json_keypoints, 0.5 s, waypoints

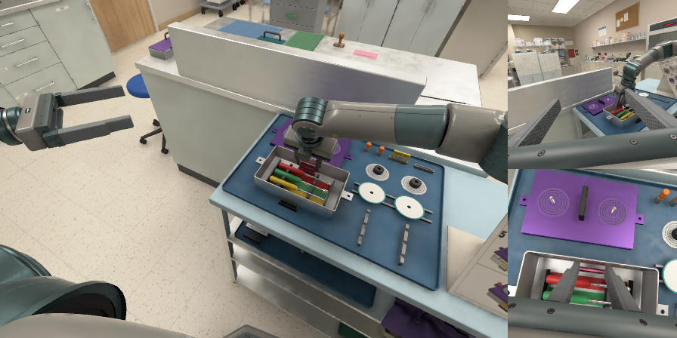R 656 26 49, 36 -8 -93, -18 -98 1, 49. L 448 436 306, 72 -69 -7, -69 -72 4, 128. Base. Camera 128 27 601, 62 21 -76, 32 -95 0
{"right": {"points": [612.0, 35.2, 160.2, 662.0, 59.7, 48.4, 649.4, -8.4, 49.3]}, "left": {"points": [362.0, 519.1, 314.5, 397.2, 382.7, 309.3, 499.3, 489.7, 302.8]}, "base": [0.0, 0.0, 0.000]}

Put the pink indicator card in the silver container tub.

{"right": {"points": [611.7, 33.9, 157.5, 661.6, 58.0, 46.0, 649.5, -7.5, 46.3]}, "left": {"points": [361.9, 520.0, 314.2, 397.2, 383.6, 309.0, 499.3, 490.6, 302.6]}}
